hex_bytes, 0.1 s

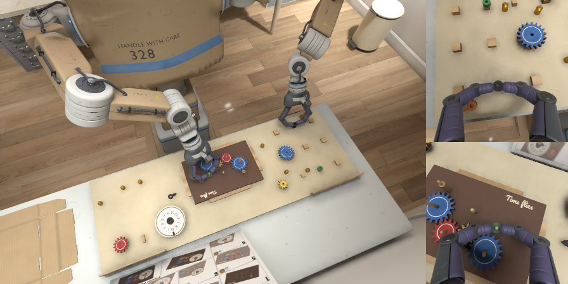R -26 799 267, 32 86 -40, -78 0 -63, 11, tips 0 -15 130, 0 12 131. L 298 801 464, 13 87 -48, -97 0 -25, 12, tips 0 16 129, 0 -13 130. Base. Camera 1651, -2 90 44, 100 2 0

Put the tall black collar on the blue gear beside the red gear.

800800800800800800FFF8007C682780084E83F84A80F795800800800FFF800800800800800800800800800
